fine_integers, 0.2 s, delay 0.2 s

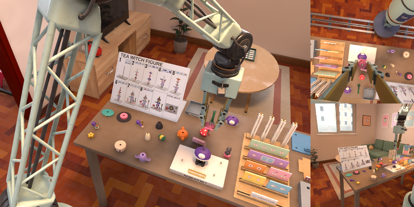R 567 -385 294, 0 0 -100, 1 100 0, 38. Camera -125 -415 956, 70 27 -66, 38 -92 3
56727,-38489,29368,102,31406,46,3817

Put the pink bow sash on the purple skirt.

56726,-38499,23419,101,31375,12,3385
